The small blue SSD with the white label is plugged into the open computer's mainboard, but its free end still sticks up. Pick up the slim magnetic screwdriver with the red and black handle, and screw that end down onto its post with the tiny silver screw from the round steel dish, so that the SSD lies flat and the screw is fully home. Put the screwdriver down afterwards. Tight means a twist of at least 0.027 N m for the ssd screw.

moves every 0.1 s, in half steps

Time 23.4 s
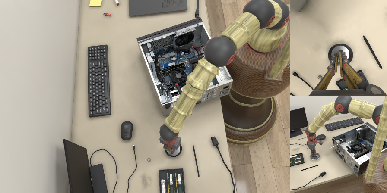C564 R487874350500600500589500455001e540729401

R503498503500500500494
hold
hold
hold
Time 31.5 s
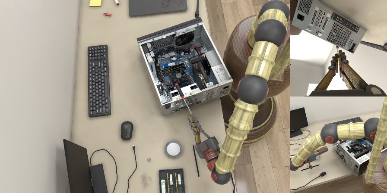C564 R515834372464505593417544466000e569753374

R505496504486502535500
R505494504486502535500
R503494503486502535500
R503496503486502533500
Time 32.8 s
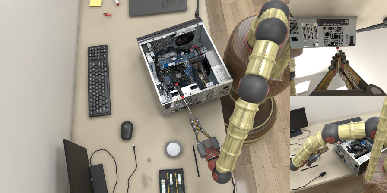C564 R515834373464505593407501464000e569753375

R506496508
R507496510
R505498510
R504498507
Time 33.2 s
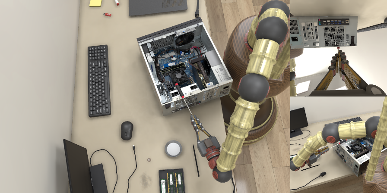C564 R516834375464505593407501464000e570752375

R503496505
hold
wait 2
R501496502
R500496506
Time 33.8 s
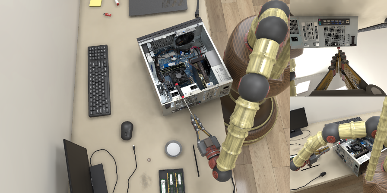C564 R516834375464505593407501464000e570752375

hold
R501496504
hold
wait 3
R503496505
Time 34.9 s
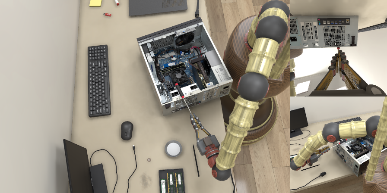C564 R516834376464505593407501464000e569751376

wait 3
R501496502
hold
R501494504
hold
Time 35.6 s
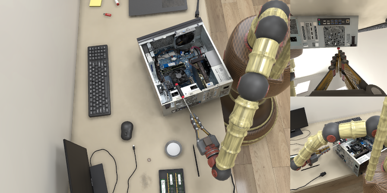C564 R516834377464505593407501464000e569751376

R501496504
hold
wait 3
R504496501
hold
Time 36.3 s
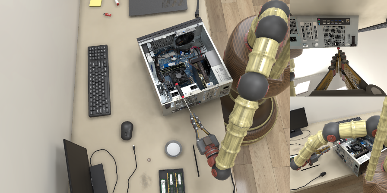C564 R516834377464505593407501464000e569751376

R504496499
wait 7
R503496503
R501496504
R501496504
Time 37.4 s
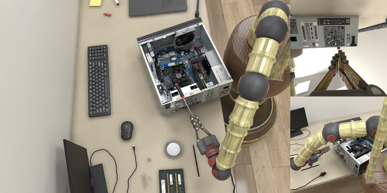C564 R516834377464505593407501464000e569751376

hold
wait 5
R501496502
R499496502
R498496499
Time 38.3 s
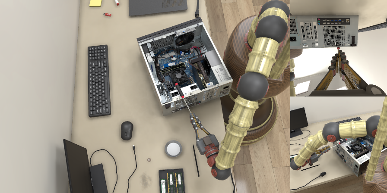C564 R515834377464505593407501464000e569751376

hold
hold
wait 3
R502496499
R503496497
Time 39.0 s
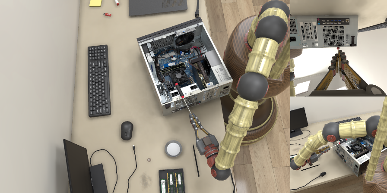C564 R515834376464505593407501464000e569751376

R506496493
R507496492
R505496491
R504498493
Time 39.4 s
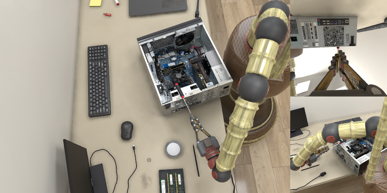C564 R516834374464505593407501464000e569752375

hold
hold
R501496502
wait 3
R503496505
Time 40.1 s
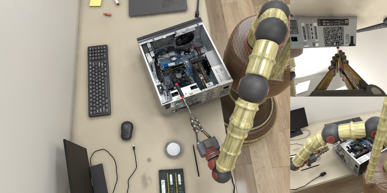C564 R516834374464505593407501464000e569753375

R504496509
R503496511
R503496511
R502496507
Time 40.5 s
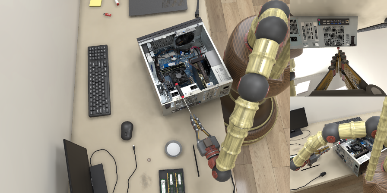C564 R516834375464505593407501464000e569752375

hold
R501496502
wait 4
R501496502
R501496504
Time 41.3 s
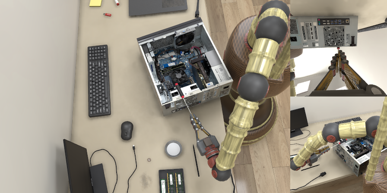C564 R515834376464505593407501464000e569752375

R500496506
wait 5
R503496503
hold
hold
R503498505
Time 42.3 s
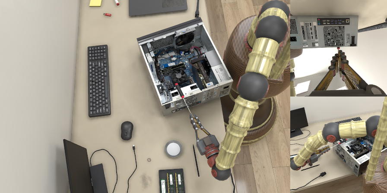C564 R515834376464505593407501464000e569751376

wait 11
R501496502
hold
hold
hold
hold
hold
R501496502499500504500
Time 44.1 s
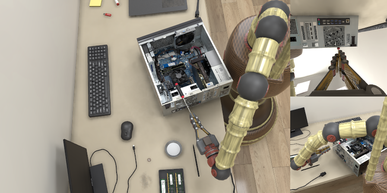C564 R515834377464505593407501464000e569751376

R501496502498500508500
R502496501495502509500
R504496501495502511500
R504496501494500513500
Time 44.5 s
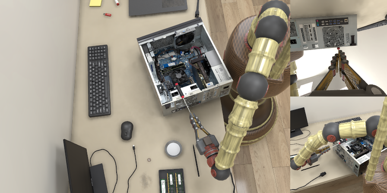C564 R515834377465505593407494465000e569751376

R503496503496500513500
R501496502497500512500
R501496502496500507500
R501496502496500505500
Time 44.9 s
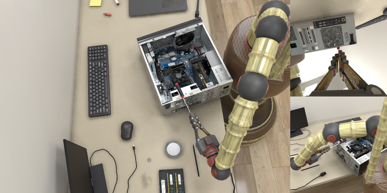C564 R515834377464505593407486465000e569752376

hold
hold
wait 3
R502496501
R502498499
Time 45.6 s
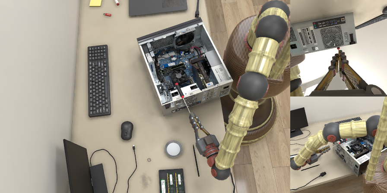C564 R515834377464505593408484465000e569751376

hold
hold
hold
hold
R502496501
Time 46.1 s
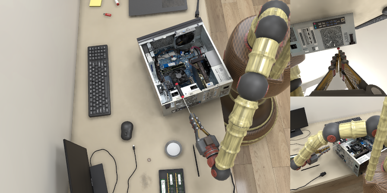C564 R515834376464505593408484465000e569752376

hold
hold
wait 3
R501496504
hold
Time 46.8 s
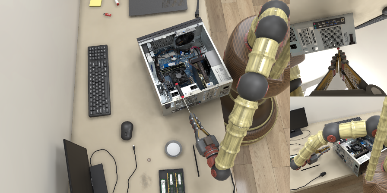C564 R515834377464505593408484465000e569752376

hold
hold
hold
hold
hold
hold
hold
R501496502
hold
hold
R503496503
hold
hold
hold
R501496502
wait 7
R504496501
R504496499
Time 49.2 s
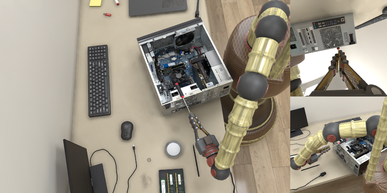C564 R515834377464505593408484465000e569752376

R506496495
R507496492
R508496488
R507496492
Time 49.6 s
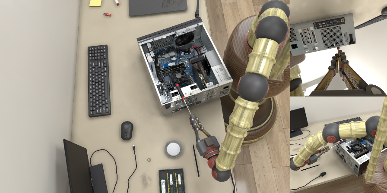C564 R516834375464505593408484465000e569753375

R503496497
R502496501
hold
hold
R503496497
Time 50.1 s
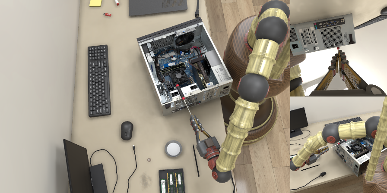C564 R516834374464505593408484465000e570753375

R505496491
R503496488
R503498490
R504496495
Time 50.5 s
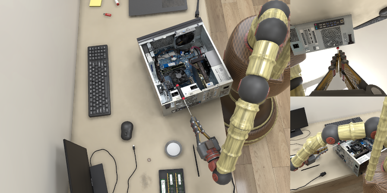C564 R516834372464505593408485465000e570754374

hold
hold
hold
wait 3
R502496507
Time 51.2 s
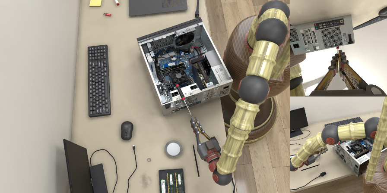C564 R516834371464505593408484465000e570754374

R503496511
R502496513
R502496513
R501498511
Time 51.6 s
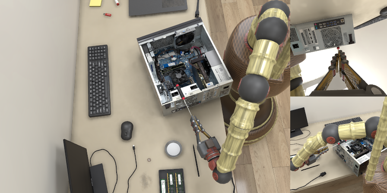C564 R516834373464505593408484465000e570753375

hold
R501496504
R501496504
hold
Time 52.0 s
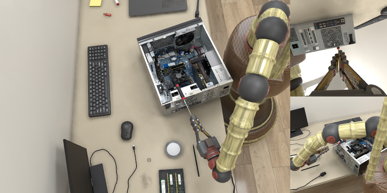C564 R516834374464505593408484465000e570753375

hold
R503496503
hold
hold
R501496502
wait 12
R501496502
hold
hold
R503496503
hold
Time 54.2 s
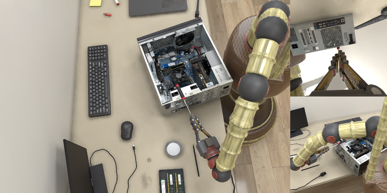C564 R516834375464505593408484465000e569753375

hold
hold
hold
hold
R501496502
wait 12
R501498502
R501498504
hold
